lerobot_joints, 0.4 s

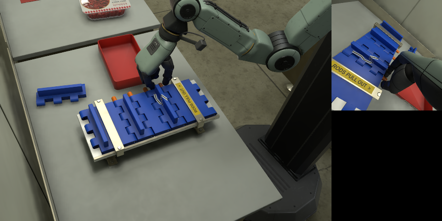R joints 30 19 104 9 -102 -19, 554 -225 77, -25 3 -97, 96 -13 -25, 4, tips 20 39 149, 21 73 150, 8 53 90, -13 48 80. Torso joints 687. Camera 968 328 822, -39 -48 -78, -83 55 8
{"j1.pos": 29.9, "j2.pos": 18.7, "j3.pos": 103.9, "j4.pos": 8.6, "j5.pos": -101.7, "j6.pos": -19.1, "grip.pos": 4, "thumb_x.pos": 19.6, "thumb_y.pos": 39.0, "thumb_z.pos": 148.7, "index_x.pos": 21.2, "index_y.pos": 72.5, "index_z.pos": 150.5, "middle_x.pos": 8.1, "middle_y.pos": 52.5, "middle_z.pos": 89.8, "ring_x.pos": -13.3, "ring_y.pos": 48.5, "ring_z.pos": 80.0, "t1.pos": 686.8}

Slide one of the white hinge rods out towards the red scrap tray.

{"j1.pos": 29.9, "j2.pos": 18.7, "j3.pos": 103.9, "j4.pos": 8.6, "j5.pos": -101.8, "j6.pos": -19.1, "grip.pos": 0, "thumb_x.pos": 19.6, "thumb_y.pos": 44.1, "thumb_z.pos": 148.8, "index_x.pos": 21.5, "index_y.pos": 65.4, "index_z.pos": 148.9, "middle_x.pos": 8.1, "middle_y.pos": 52.5, "middle_z.pos": 88.8, "ring_x.pos": -13.1, "ring_y.pos": 48.5, "ring_z.pos": 80.3, "t1.pos": 686.8}
